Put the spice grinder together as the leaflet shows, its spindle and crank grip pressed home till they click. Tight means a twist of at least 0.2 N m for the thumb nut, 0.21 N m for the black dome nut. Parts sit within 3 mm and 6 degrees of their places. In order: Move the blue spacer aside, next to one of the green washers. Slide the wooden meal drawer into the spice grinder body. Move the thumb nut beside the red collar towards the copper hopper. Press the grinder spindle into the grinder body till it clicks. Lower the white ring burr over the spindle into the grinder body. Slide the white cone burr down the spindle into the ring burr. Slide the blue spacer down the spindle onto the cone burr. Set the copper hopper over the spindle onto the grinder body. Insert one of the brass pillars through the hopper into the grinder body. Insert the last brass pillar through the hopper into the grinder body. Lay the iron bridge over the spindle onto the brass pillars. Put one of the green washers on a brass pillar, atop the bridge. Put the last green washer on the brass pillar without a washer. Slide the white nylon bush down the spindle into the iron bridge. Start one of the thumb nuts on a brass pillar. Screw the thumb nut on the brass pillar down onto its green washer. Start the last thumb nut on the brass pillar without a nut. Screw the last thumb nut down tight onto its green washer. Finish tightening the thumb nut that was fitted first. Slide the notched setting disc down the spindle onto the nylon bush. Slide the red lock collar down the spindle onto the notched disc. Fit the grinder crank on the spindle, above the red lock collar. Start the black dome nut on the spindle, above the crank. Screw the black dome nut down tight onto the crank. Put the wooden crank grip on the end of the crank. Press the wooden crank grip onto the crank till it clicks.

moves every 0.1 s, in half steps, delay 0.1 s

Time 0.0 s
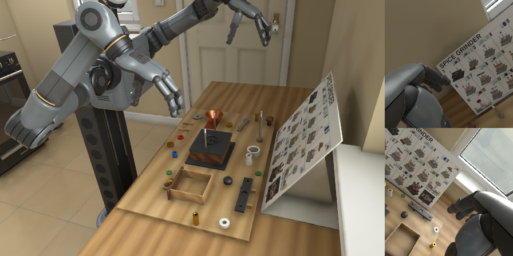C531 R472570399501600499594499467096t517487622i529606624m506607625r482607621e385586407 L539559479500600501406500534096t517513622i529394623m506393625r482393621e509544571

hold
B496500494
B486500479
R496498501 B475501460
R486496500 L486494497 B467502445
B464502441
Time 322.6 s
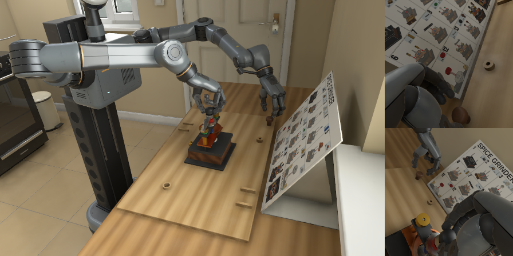C531 R505601448500600500600500492019t517531623i525566624m506567624r487541558e394544423 L564631491500600501452499588041t516482624i526424625m506424625r487460566e507570588

R501500501500606500500r500501499e553472532
R501500499499614501500t502512497r500501499
R501500499497618500500r500501499
R501498499497620500500t501513496e592480566
R500498497499620501500e591480579
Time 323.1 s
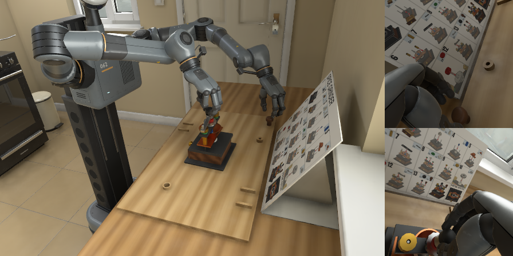C531 R505601449501600501546501411019t517530623i525566624m506566623r486542557e413538435 L564631491500600501452499588041t516482624i526424625m506424625r487460566e507570588

R500498497497618503500
R500498497497618503500e583506581
R499500496499618501500e574496601
R497498494497616500500e570500614
R497496497497598500500t501516496m500495499e556522583
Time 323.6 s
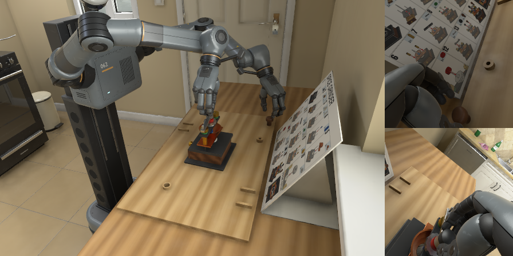C531 R506601448500600501441501419019t517529623i525565624m506565623r486543556e434537459 L564631491500600501452499588041t516482624i526424625m506424625r487460566e507570588

R499496499500554500500t501516495
Rt501517495i499492498m500493498
Rt502515496
Rt502515496i500493498m500494498
R499498499499496499500t501509498i500496499m500497499
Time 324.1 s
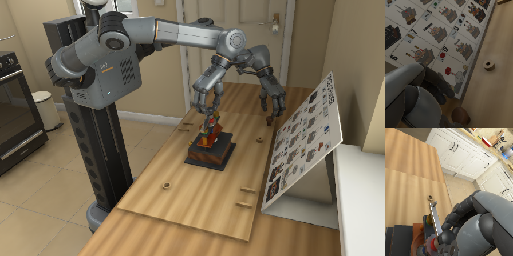C531 R506601448500600500417500445019t516528623i525564624m506565624r486543556e438541464 L564631491500600501452499588041t516482624i526424625m506424625r487460566e507570588

R499498499499488499500t500502500i500499500m500499500
R497498500500468500500t500499500i500501500m500501500
R499498499500428500500i500502500m500502500e460452480
R499498501500396500500t499499500i500502500m500503500
R497498503500384500500i500502500
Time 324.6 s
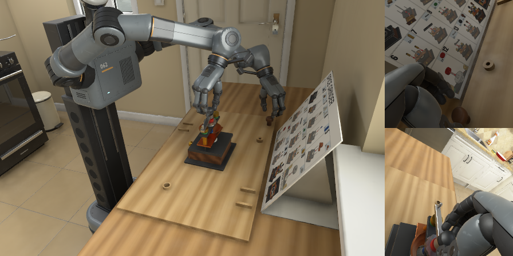C531 R506601448501600500443500418024t516526624i525566624m506567624r486543556e430532459 L564631491500600501453499588041t516482624i526424625m506424625r487460566e507570588

R496500501500382500500t500500499e416454445
R496502501500380500500t500500499
R497502503501380499500e408484429
R497500503503382500500
R496500501503382500500i500501500r500500501e413518426
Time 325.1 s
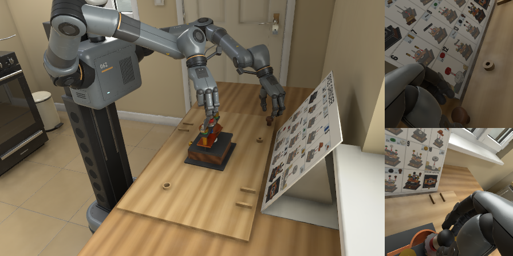C531 R505601448500600500547500412026t516525623i525568624m506568624r486543556e407525442 L564631491500600501453499588041t516482624i526424625m506424625r487460566e507570588

R496502501501384499500
R496500501501388499500
R497500500501400499500e459534456
R500500500501410499500
R500500500501414499500i500498499e491566455
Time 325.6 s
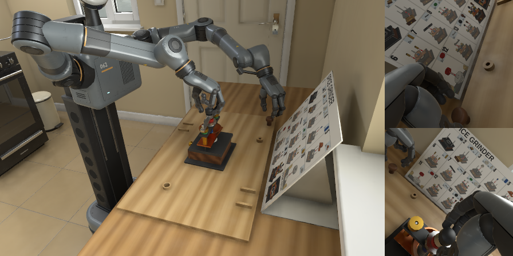C531 R504601448500600499600500491027t516525623i526570625m506569624r486543557e394534429 L564631490500600501453499588041t516482624i526424625m506424625r487460566e507570588

R500500500501414499500e505594446
R499500496501412499500e522602455
R499500496501406501500e546606470
R500500497501396501500i500500501
R500502497501388501500
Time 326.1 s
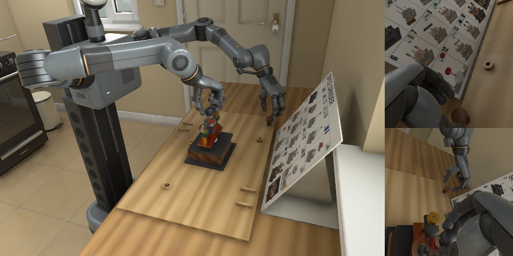C531 R504601448500600499573500568026t516525623i525568624m506569624r486543557e402559420 L564631491500600501452499588041t516482624i526424625m506424625r487460566e507570588

R500500500500382500500
R500500500500382500500e616520561
R503500500499382501500m500498499
R501498501499412501500m500499499
R500500503497458503500m500499500e543494542
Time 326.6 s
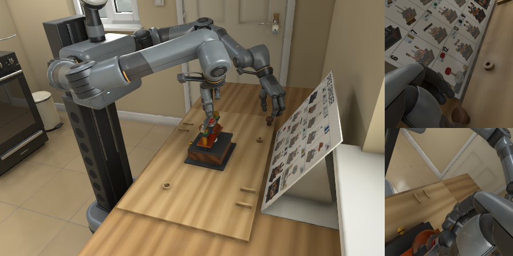C531 R505601447502600501477499597026t516525623i525568625m506568624r486543557e429565435 L564631491500600501452499588041t516482624i526424625m506424625r487460566e507570588

Rm500501500r500499501
R497500497499500501500
R499500499
Rt501498501i500499500m500501501r500499505
R501498501499506501500t501503501i500496500m500497501r500499509
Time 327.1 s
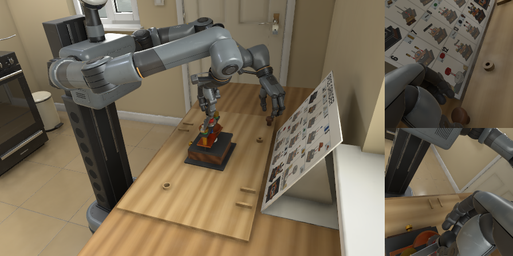C531 R504601447501600501468500595027t516525623i525568625m506569624r487542558e430564437 L564631491500600501452499588041t516482624i526424625m506424625r487460566e507570588

R500498500500514500500
R499498499499544499500t500505500i500498500m500496500
R499500499499584499500t501506499i500497499m500498499r500499500e420492433
R497500500500610500500t501513497i499493498m500495498r500500497
R496500501501618499500t502515495i499491497m500494497e386474439
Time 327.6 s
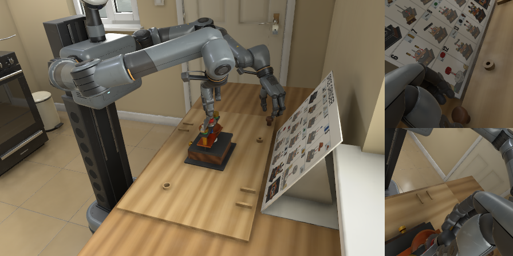C531 R505601447500600499511501599021t516528624i525565625m506566624r487540566e416562425 L564631491500600501452499588041t516482624i526424625m506424625r487460566e507570588

R496500501501614499500t502512497i499492498r500500497
R499500501501608499500i499491498m500493498r500500497
R499500501501602499500t502510498m500493498r500500497e428446493
R499500501501596499500r500500497
R499500501501590499500t502509498i499493498m500496499r500500497
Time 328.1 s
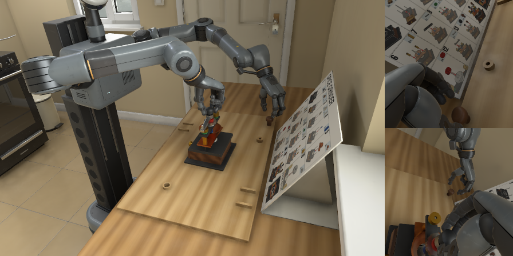C531 R505601448500600499585501552020t516529623i525565625m506565624r487540562e397554420 L564631491500600501452499588041t516482624i526424625m506424625r487460566e507570588

R499500501499590499500t502507498i499494498
R499500501499592499500t502506499i500495499m500497499r500501498e504468516
R499500501499598499500t502505499
R499500501500606500500r500501499
R501500501499614501500t501504499m500497499r500501500e570470541
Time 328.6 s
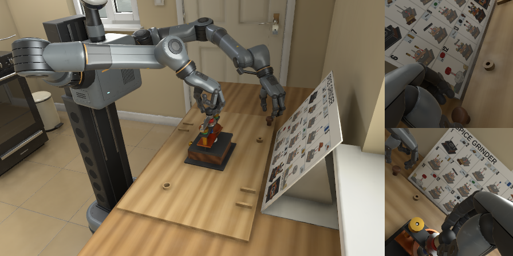C531 R505601449500600501595500470020t517529623i525566625m506566625r487541558e396544423 L564631491500600501452499588041t516482624i526424625m506424625r487460566e507570588

R501500501497618500500t501503499
R500500500497620500500i500495498r500500501e591478564
R500500500499620501500e592480577
R500498500497620503500t501506499i500494499
R500498500497618503500t501510498i499493499m500496499r500500499e585500584
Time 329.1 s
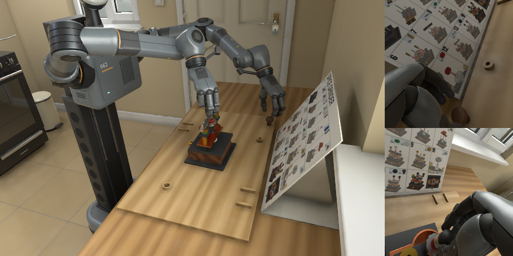C531 R505601448501600502508501400021t517527623i525565624m506565624r487542559e421538441 L564631491500600501452499588041t516482624i526424625m506424625r487460566e507570588

R499500499497618503500t501512497i499492498m500495498r500501499e579490606
R499498499497620503500r500501498e573492623
R500496500497608500500t502510498i500494498m500497499e563514604
R501496501499562499500t502509498i500495499m500498500
R500496500500520500500t502508498
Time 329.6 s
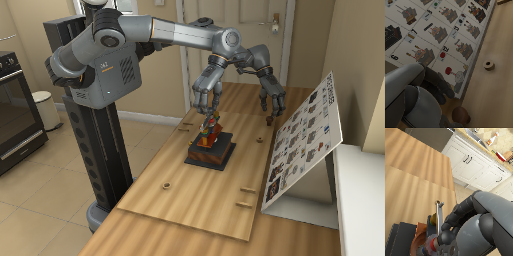C531 R506601448501600500419500442020t516528623i525565625m506565624r486543557e438540465 L565631491500600501452499588041t516482624i526424625m506424625r487460566e507570588

Rt502506499i500494499
Rt502506499i500495499m500497499
Rt502505499i500496499m500499499r500500501
Rt501504499r500499502
R499496499t501503500i500497499r500499503
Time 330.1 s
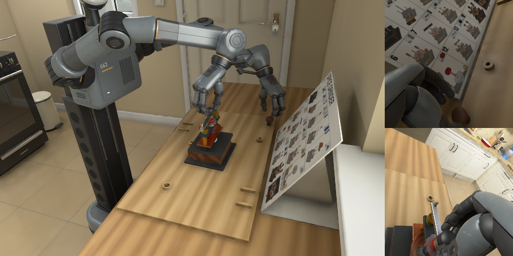C531 R506601448500600500417500444021t517527624i525565625m506566625r486543557e438540465 L564631491500600501452499588041t516482624i526424625m506424625r487460566e507570588

Rm500499500r500499503
R500496500t501504499r500499503
hold
Rt501503499
Rr500500501
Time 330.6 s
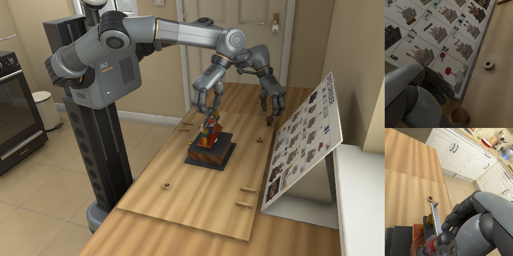C531 R506601448500600500417500444022t517527624i525564625m506566625r487541561e438540465 L564631491500600501452499588041t516482624i526424625m506424625r487460566e507570588

R499498501500496500500t500501500i500499500m500499500
R499498501500488500500t500501500i500501500m500501500r500500499
R500498500501458499500t500499500r500500499e476466493
R499500501500416500500t500498500i500502500m500502500
R496500501500390500500t500497500i500502500m500502500
R494500503500384500500t500497500i500503500m500503500e420442452
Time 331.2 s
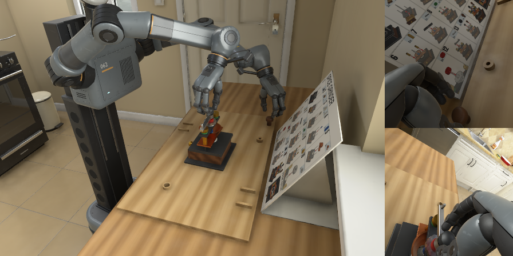C531 R506601448500600500449500414025t517525624i525566625m506568625r487541561e429530460 L564631491500600501452499588041t516482624i526424625m506424625r487460566e507570588

R496500501500382500500t500499500i500504500r500500502
R497500500500382500500m500501500r500499504e412470436
R499502501501382499500i500501500
R496502501503382500500r500500503e410506423
R494502500503384500500r500500502
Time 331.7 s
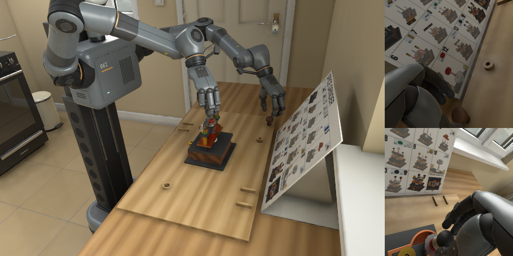C531 R505600448500600500543500410030t517524624i526570625m506570625r487540564e410523447 L564631491500600501453499588041t516482624i526424625m506424625r487460566e507570588

R496500499501386499500e427532431
R497500497501392499500
R500500497501404499500
R501502499501412499500i500499499e483564449
R501502499503414500500m500499499e497588443
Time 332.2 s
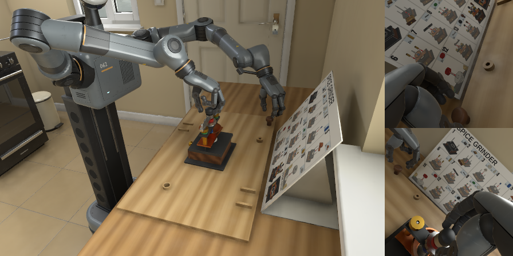C531 R504600449500600499600500497030t517524624i526570625m506570625r487540566e394535428 L564631491500600501452499588041t516482624i526424625m506424625r487460566e507570588

R500502494503412500500e512600448
R500500494503410500500e531604460
R499500496501402501500e554596480
R499502496501392501500
R501502499503386503500
